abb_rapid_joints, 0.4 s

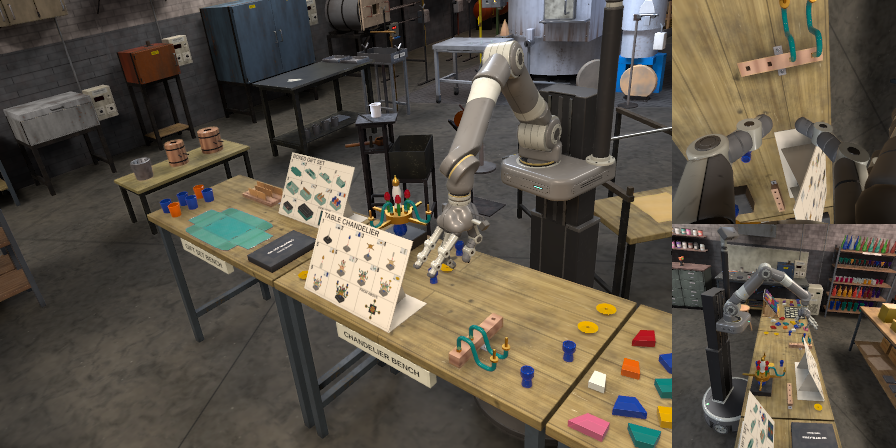R joints -13 34 11 91 -25 61 11, 630 212 1130, 6 1 -100, 100 -2 6, 28, tips 0 -27 176, 30 124 157, 0 24 178, -30 125 157. Torso joints 914. Base. Camera 1508 1206 1958, -40 -79 -46, -85 51 -14
MoveAbsJ [-13.1,34.1,10.5,91.3,-25.0,60.9,11.4], vmax, fine, tool0;
g_MoveTo 27.7;
Set_thumb [0.0,-26.6,175.6];
Set_index [30.3,124.4,156.9];
Set_middle [0.0,24.3,178.1];
Set_ring [-30.3,124.5,157.2];
Set_torso [914.2];
Set_base [0.0,0.0,0.0];

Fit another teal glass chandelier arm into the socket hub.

MoveAbsJ [-17.8,42.7,11.7,83.6,-27.7,59.9,9.1], vmax, fine, tool0;
g_MoveTo 28.1;
Set_thumb [0.0,-27.2,175.6];
Set_index [30.3,124.5,156.8];
Set_middle [0.0,24.5,178.0];
Set_ring [-30.3,124.3,157.4];
